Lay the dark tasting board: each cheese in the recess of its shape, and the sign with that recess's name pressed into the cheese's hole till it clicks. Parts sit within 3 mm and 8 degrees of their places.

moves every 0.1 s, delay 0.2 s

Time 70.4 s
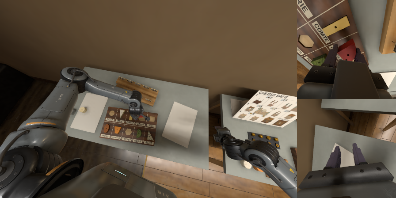C569 R610665259534586539521534408036e628578173 L482702288499600501575500566050e421597308 E522569

hold
L500500501
hold
hold
L500503501499499499500
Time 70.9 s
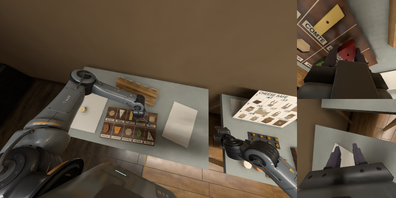C569 R610665259534586539521534408036e628578173 L483706287499600501581500559050e423599308 E522569

L499507501498498499500
L499510501498499499500
L500510500
L500506500
hold
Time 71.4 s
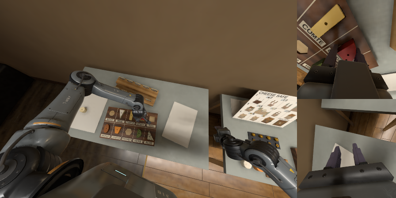C569 R610665259534586539521534408036e628578173 L483710287501600499580500560050e422601307 E522569

hold
L500501500500500500516
hold
hold
hold
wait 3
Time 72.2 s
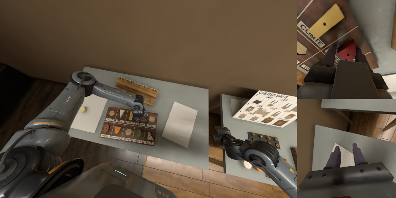C569 R610665259534586539521534408036e628578173 L483710287501600499580500560064e422601307 E522569

hold
L500491500500499500500
L500475500
L486472506500494500500
L463483515500486500500
L446494520500480501500
